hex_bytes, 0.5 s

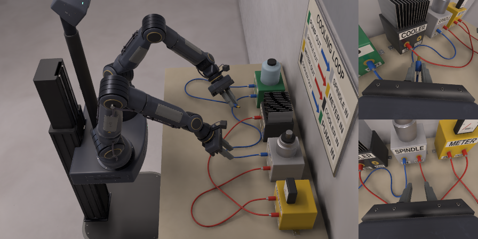R 117 1250 1020, 64 77 -4, -6 0 -100, 32. L 160 1291 1333, 53 59 -61, -70 -10 -70, 15. Base. Camera 1386, -5 72 69, 100 6 0

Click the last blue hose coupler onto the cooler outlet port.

7FF804801800800800B4B8FC94DA51B4177B4FDFF9800800800
